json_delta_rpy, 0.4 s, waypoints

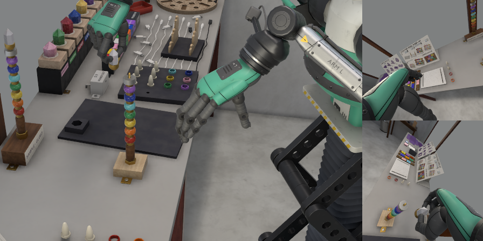R 557 -163 1103, 1 0 -100, 69 72 1, 7, tips 18 31 107, 18 61 109, 6 45 63, -10 43 56, -22 42 51. L 432 250 1174, 0 0 -100, -100 0 0, 96, tips 15 12 123, 21 -106 124, 4 -106 125, -13 -107 122, -28 -104 102. Base. Camera 712 1075 1751, -21 -81 -55, -97 23 4

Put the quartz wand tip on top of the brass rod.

{"right": {"position": {"x": -17.3, "y": 24.8, "z": 13.4}, "rotation": {"roll": 0.0, "pitch": 0.1, "yaw": 2.4}, "grip": 0.00, "thumb": {"thumb_x": 0.2, "thumb_y": 5.4, "thumb_z": -3.5}, "index": {"index_x": 1.6, "index_y": -7.5, "index_z": -3.6}, "middle": {"middle_x": 0.0, "middle_y": 0.1, "middle_z": 0.0}, "ring": {"ring_x": -0.1, "ring_y": 0.3, "ring_z": -0.2}, "little": {"little_x": 0.7, "little_y": -0.8, "little_z": 0.6}}, "left": {"position": {"x": -0.3, "y": -0.1, "z": 0.0}}}
